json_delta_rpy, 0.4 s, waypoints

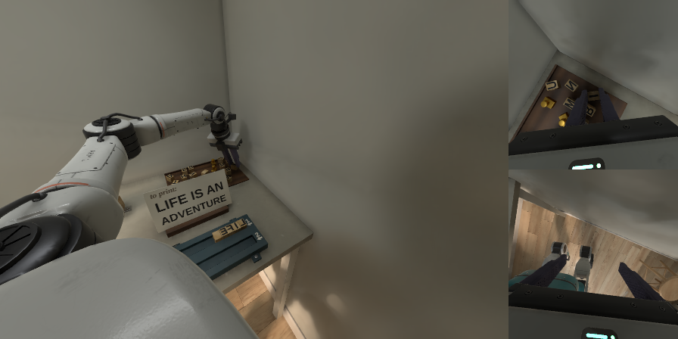R 273 -182 226, 0 0 -100, 0 -100 0, 128. L 536 602 42, 32 6 -95, 39 -92 7, 27. Base. Head 45 34. Camera 133 63 455, 58 59 -56, 71 -70 0

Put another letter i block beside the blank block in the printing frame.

{"right": {"position": {"x": 0.1, "y": -0.3, "z": 0.0}}, "left": {"position": {"x": -36.9, "y": -30.4, "z": 77.9}, "rotation": {"roll": -0.7, "pitch": 0.0, "yaw": 22.4}, "grip": 0.00}, "base": {"forward": -0.4, "left": 0.0, "turn_left": 0.0}, "head": {"pan": -0.1, "tilt": 0.0}}
